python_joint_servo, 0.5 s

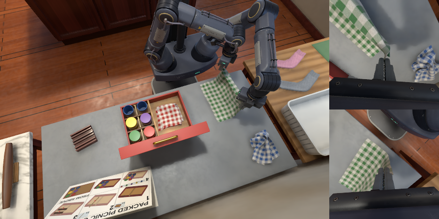R joints -54 34 3 91 -13 72 18, 310 113 958, 0 0 -100, -70 71 0, 2. L joints -16 39 2 66 -20 80 -23, 557 114 957, 2 -2 -100, 71 70 0, 2. Torso joints 409. Base. Camera 758 -345 1730, -36 10 -93, 30 95 -2
right.servo_j([-0.945, 0.599, 0.049, 1.581, -0.224, 1.265, 0.309])
right.gripper.move(0.002)
left.servo_j([-0.283, 0.684, 0.038, 1.157, -0.348, 1.398, -0.403])
left.gripper.move(0.002)
torso.move(0.409)
base.move(0.000, 0.000, 0.000)

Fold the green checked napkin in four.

right.servo_j([-0.969, 0.721, 0.051, 1.527, -0.229, 1.200, 0.348])
right.gripper.move(0.000)
left.servo_j([-0.216, 0.684, 0.018, 1.219, -0.366, 1.331, -0.457])
left.gripper.move(0.000)
